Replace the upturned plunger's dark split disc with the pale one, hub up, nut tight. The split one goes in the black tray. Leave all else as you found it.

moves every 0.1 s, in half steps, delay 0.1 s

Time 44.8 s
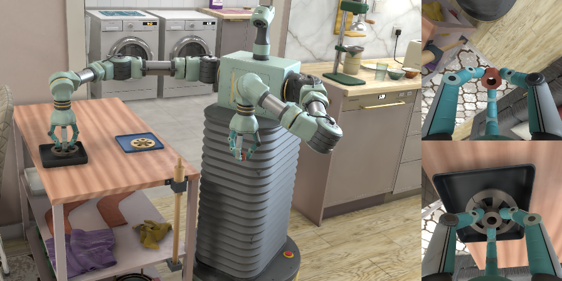C522 R373681666500600500598500479030t500477646i520511645m481511645e417615722 L536658616500600500598500519030t500523646i520489646m481489645e595625589

R503510500
R503510500
R504510502
R504512502
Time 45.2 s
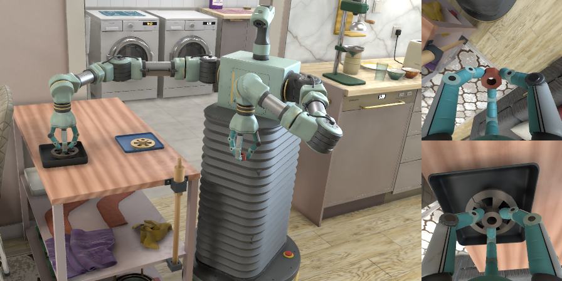C522 R373683666500600500598500479030t500477646i520511645m481511645e417617722 L536658616500600500598500519030t500523646i520489646m481489645e595625589

R504512502
R503510503
R503510500
R503510500
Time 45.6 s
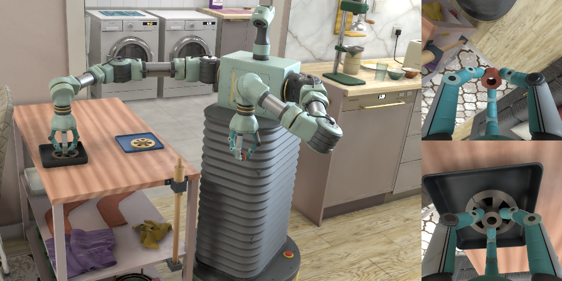C522 R373686666500600500598500479030t500477646i520511645m481511645e417618722 L536658616500600500598500519030t500523646i520489646m481489645e595625589

R503510500
R504510502
R504496502 Li474514484m526516482
hold
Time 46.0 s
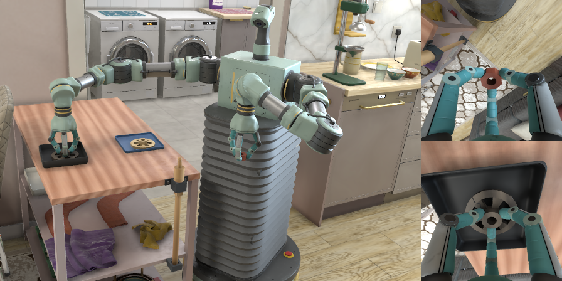C522 R373687666500600500598500479030t500477646i520511645m480511645e417619721 L536658616500600500598500519030t500523646i520488646m481489645e595625589

hold
hold
R503496503
hold
Rt500510496i488492494m511493495
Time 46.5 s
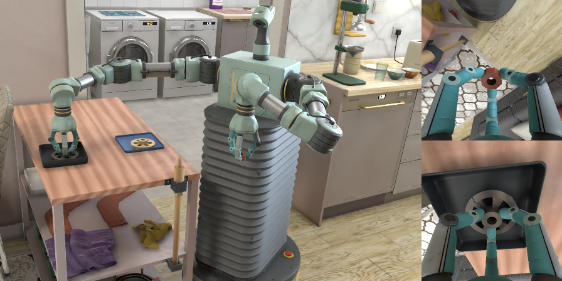C522 R373687666500600500598500479030t500477646i520511645m480511645e417619721 L536658616500600500598500519030t500523646i520488646m481489645e595625589

Rt500502499i497498499m503498499
Rt500499500i501500500m499500500
Rt500498500i502501500m498501500
Rt500497500i503502500m497502500
Rt500495500i504503500m495503500
Rt500492500i506504500m494504500
Rt500492501i505503501m495503501
